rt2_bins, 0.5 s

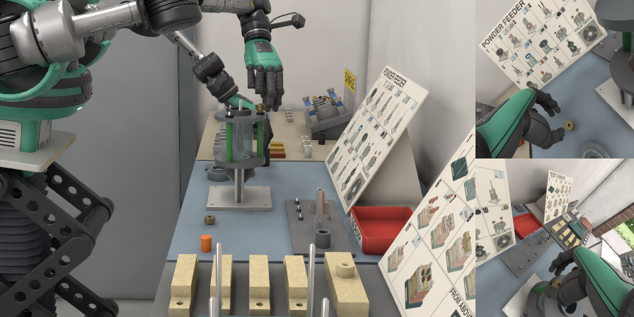R 521 21 219, -2 1 -100, 23 -97 -1, 24, tips 14 27 124, 23 66 125, 6 67 125, -10 40 66, -22 39 60. L 486 203 75, 1 1 -100, -100 2 -1, 28, tips 15 -25 124, 23 -68 125, 6 -69 125, -10 -40 66, -21 -39 59. Base. Camera 456 -1382 475, 0 97 -26, 100 0 1

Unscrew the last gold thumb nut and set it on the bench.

0 102 137 129 128 128 128 197 130 128 128 128 128 128 128 128 128 128 128 128 128 128 128 128 128 128 128 128 128 179 128 128 128 128 128 128 128 128 128 128 128 128 128 128 128 128 128 128
